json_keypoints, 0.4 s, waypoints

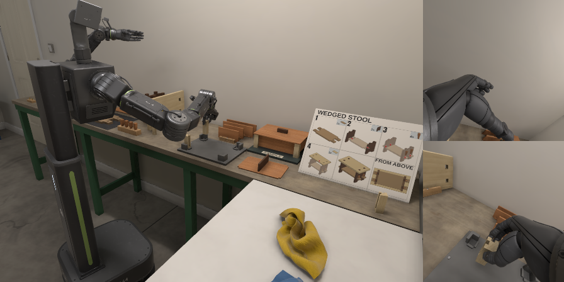R 542 -235 144, -8 32 -94, 96 28 1, 19, tips 12 21 105, 21 52 106, 6 54 105, -9 34 48, -18 34 43. L 436 251 564, 38 -92 -9, -92 -39 1, 81, tips 13 10 103, 18 -89 104, 3 -89 105, -11 -90 102, -24 -88 86. Base. Camera -345 -1298 617, 61 70 -39, 76 -66 0
{"right": {"points": [552.4, -273.1, 257.8, 523.6, -240.7, 144.2, 561.4, -229.5, 144.7], "thumb": [12.4, 21.0, 104.7], "index": [20.7, 52.5, 105.6], "middle": [5.6, 53.6, 105.3], "ring": [-8.6, 34.4, 48.0], "little": [-17.8, 34.0, 43.3]}, "left": {"points": [389.8, 361.0, 574.1, 389.5, 231.3, 564.0, 482.3, 270.1, 563.2], "thumb": [12.7, 10.3, 103.3], "index": [17.8, -89.0, 104.3], "middle": [3.3, -89.5, 105.3], "ring": [-10.6, -90.1, 102.1], "little": [-23.6, -87.9, 85.7]}, "base": [0.0, 0.0, 0.000]}

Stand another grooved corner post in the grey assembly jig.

{"right": {"points": [522.2, -396.9, 259.3, 500.3, -362.8, 145.7, 524.1, -356.2, 145.7], "thumb": [14.4, 34.0, 101.7], "index": [19.4, 45.2, 103.2], "middle": [5.0, 48.5, 103.1], "ring": [-8.8, 34.5, 48.0], "little": [-17.8, 35.0, 42.4]}, "left": {"points": [389.5, 360.9, 574.3, 389.3, 231.1, 564.2, 482.1, 270.0, 563.5]}, "base": [-0.1, 0.0, 0.000]}
